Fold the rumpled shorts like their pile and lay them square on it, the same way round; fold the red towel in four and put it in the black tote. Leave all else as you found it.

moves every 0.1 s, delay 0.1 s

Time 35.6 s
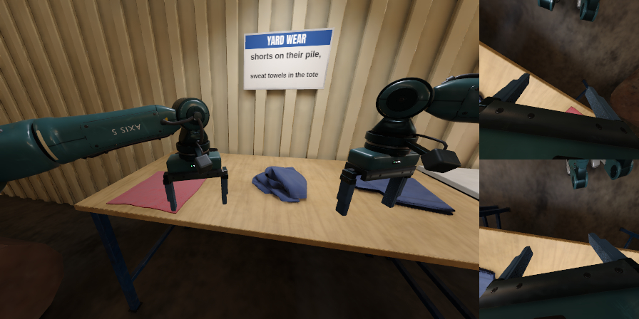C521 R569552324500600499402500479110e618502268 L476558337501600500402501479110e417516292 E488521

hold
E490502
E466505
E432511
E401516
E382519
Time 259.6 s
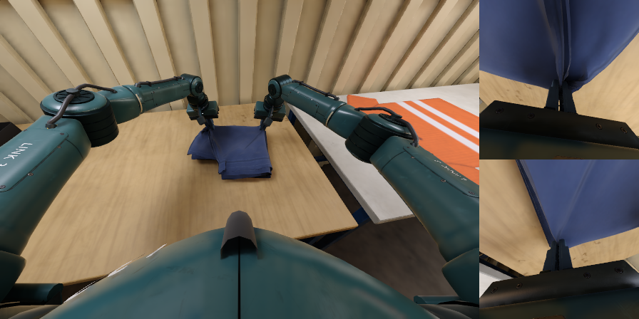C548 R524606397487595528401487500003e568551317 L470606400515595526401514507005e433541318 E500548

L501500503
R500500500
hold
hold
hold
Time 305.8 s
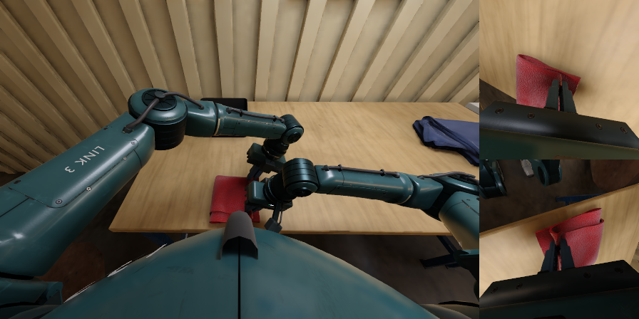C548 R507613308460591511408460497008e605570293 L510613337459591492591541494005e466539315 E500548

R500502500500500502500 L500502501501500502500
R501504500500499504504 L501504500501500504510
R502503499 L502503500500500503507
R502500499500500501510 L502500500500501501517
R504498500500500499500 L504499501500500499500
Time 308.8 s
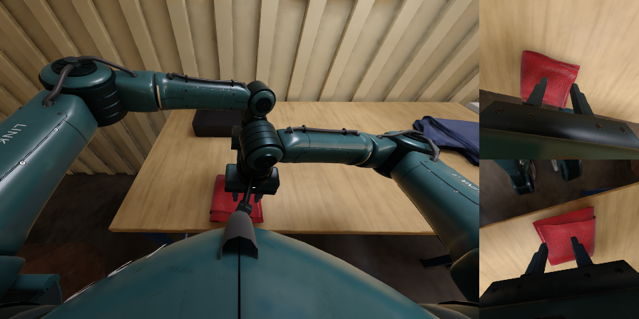C548 R505596308493599511400493501045e582558311 L507596337493599492600507497046e441529318 E500548

hold
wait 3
R487504503500500497510 L487504500499499498510
R474508506500500495500e465497510 L474508500498499495500
R468509507500501494500e461488512 L467509501498499493500
R470509507501501494500e461485510 L469509500499499494500
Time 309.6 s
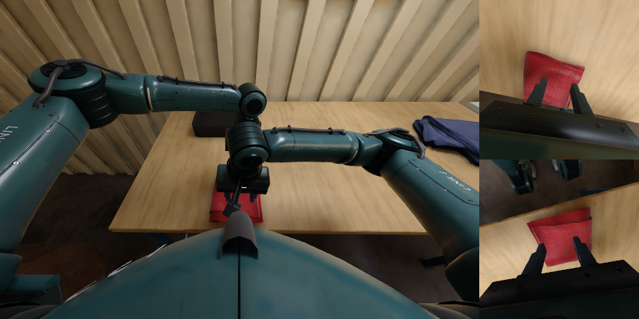C548 R499598309497599511400497501055e575558314 L502598337496599490600504498046e434530318 E500548

R471509507501501494500e459492506 L470509500499500494500
R471510506501501494500e462496503 L471510500498500494500
R478514504501500495500e470501500 L477514500498499495500
R486518502500500496500 L485518500499499495500
R490521501500500496500 L489521500500500496500
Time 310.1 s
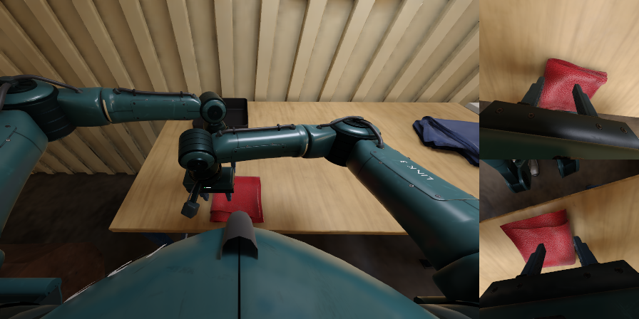C548 R484604312509599512400508503055e555554317 L487604337508599488600492499056e416535314 E500548

R490520501500500496500 L490520500500500496500
R493513500 L494512500
L498504500
hold
hold
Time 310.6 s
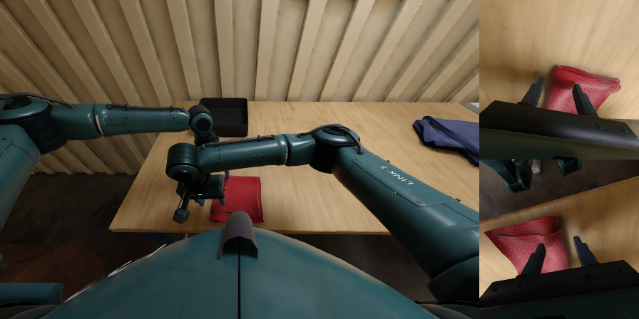C548 R480611313514598512401514503055e548557315 L482611337513598488599487499056e410540311 E500548

R500509500 L499508500e500500500
R499517500 L499516500
R500515500 L499515500
R500509500 L500509500500500499500
R500507500 L500506500
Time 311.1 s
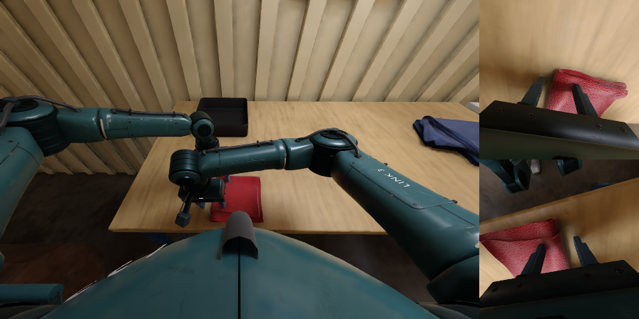C548 R480616312514598512401514503055e548559314 L482616337513598487599487499056e411541311 E500548

R500507500 L499506500
L500505500
R500504500500500500500
hold
hold
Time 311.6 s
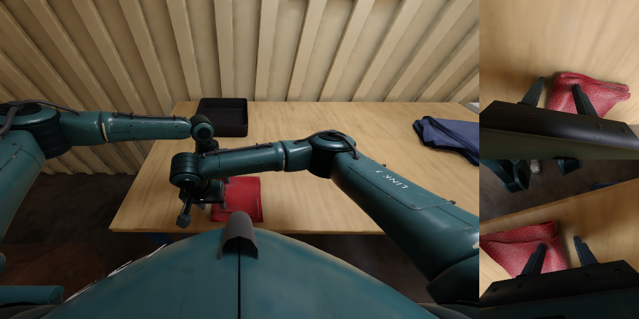C548 R480617313515598512401514503056e548560314 L482618337514598488599486499055e411542312 E500548

R502504500500501500494 L501503500500500500494
R503504500500501499488 L502504500500499499488
R504504500 L503504500
R503504500500500499491 L502504500499500499492
R503504500500500498500 L502503500499500498500
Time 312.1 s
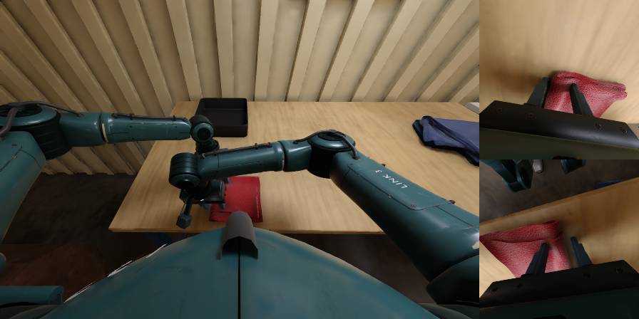C548 R481617313518598512402517504038e547560315 L484618337517598488598483500038e410543311 E500548

R502504500499500498493 L501504500499499498492
R503504500499501498500 L502504500500499498500
R503504500500501498492 L502504500500499498494
R504504499500501496500 L503504500499499497500
R503504499500500496494 L503504500499499496493
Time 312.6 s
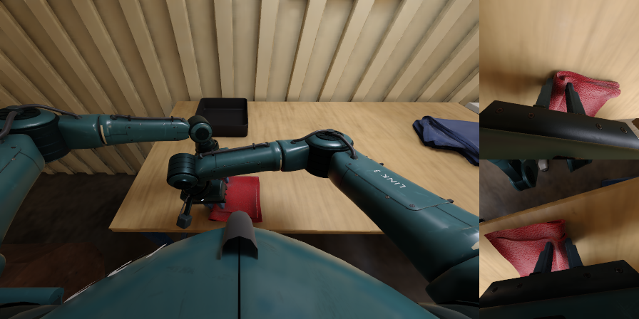C548 R483617313523597512403522505025e546559315 L485618337522597488597478501026e409544311 E500548

R504504499 L503503500
R504504500499500499492 L502504500500500499493
R505504500 L504503500
R504504499499501500493 L503504500500500500492
R504504499500501500493 L503504500500500501492
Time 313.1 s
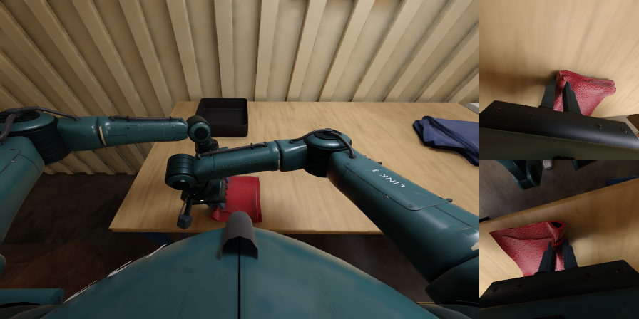C548 R484617313526596512404526505012e545559315 L487617337526596488596474501013e409545310 E500548

R503504499500500500495 L501505500499500501495
R502504500499500500495 L500505500499500500495
R501505500499500500495 L500505500500499500495
hold
hold
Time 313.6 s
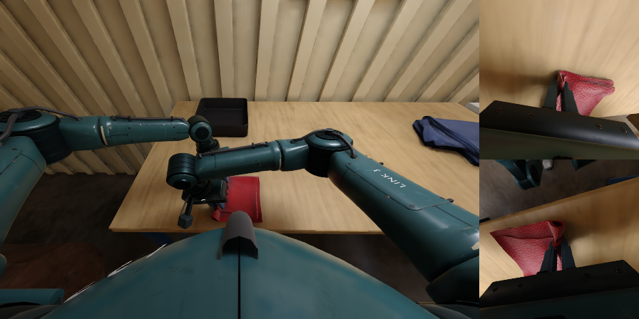C548 R485617313526596512404526505010e546559315 L487617337526596487597474501009e409545311 E500548

R503501499500500501500 L501501500500500502500
R505498499500500502500 L503498500
R506496499499500503500 L504495501500500503500
R505494499 L504493501
R504493499500499502500e507494502 L504492501500500502500
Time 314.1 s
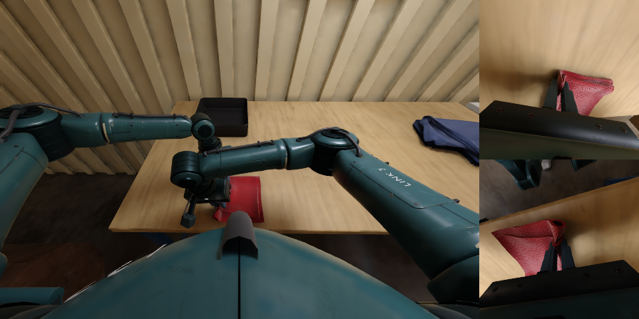C548 R486615312523596512403523505009e549558315 L488615337523597487597477501009e411544311 E500548

R504492499500499503500e508494502 L504491501500501503500
R504488499499500504500e514493503 L505487501501501504500
R505484500499500505500e515493503 L506484501501500505500
R505482500500499506500 L506483501500500506500
R505484499500499506500 L505484501500500506500
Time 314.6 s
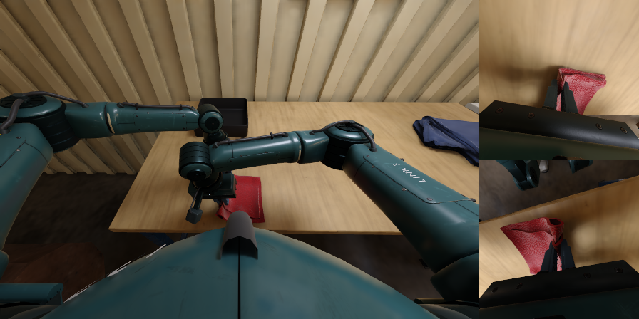C548 R489609312517598512401517504009e554555316 L491609337516598487599484500009e415540313 E500548

R504490499 L503490500e508490504
Le504493501
hold
L500500501
hold
R500499500500500501500 L500498501
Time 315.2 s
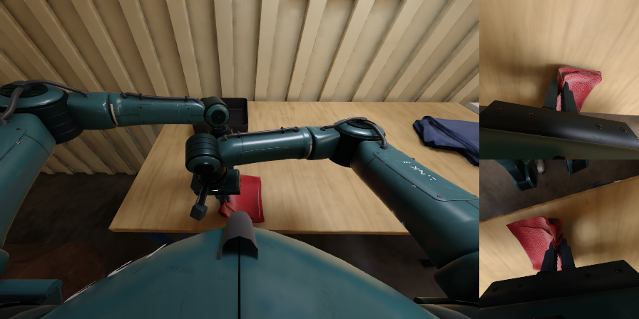C548 R490605312513598512401513503009e559554317 L492606337512598487599487500009e418536315 E500548

R502492500 L503492502501501501500
R506485501500500502500e510485503 L506485502501501502500
R508481501500499502500e513477504 L508481502
R508480501500499502500e510482502 L508480502500500502500
R507480501e510489501 L508480503500501502500
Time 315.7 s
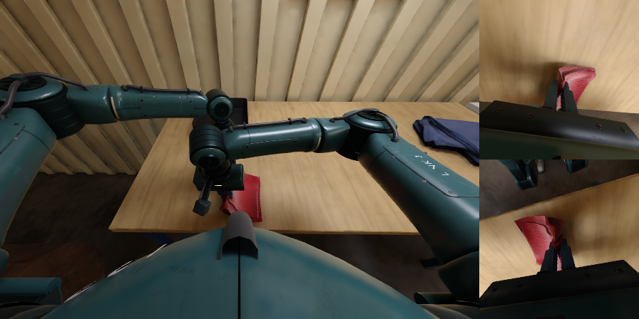C548 R493599313511599513401511502009e563547318 L495599337511599488599489499009e421532316 E500548

R507480502499499502500e510491500 L508481503500500502500
R508476504499496502500e511482500 L506476505500496501500
R509471506500492501500e515469501 L503470507501493501500
R510468506500490500500e513470500 L502469507500491501500e502493499
R510469507500490500500e512479498 L501470508500490500500e502486498
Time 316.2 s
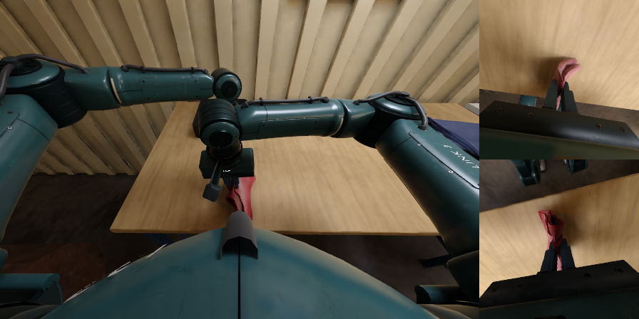C548 R497588315508599513400509497009e568539318 L497588339509599488600491503009e424527316 E500548

R508478509500488500500 L497477508500487499500
R505488510501484499500 L493487506501484499500
R504492511501482498500 L491492505501482498500
R504492512502482497500 L491492506501482498500
R505491511502482498500 L492492506501482498500
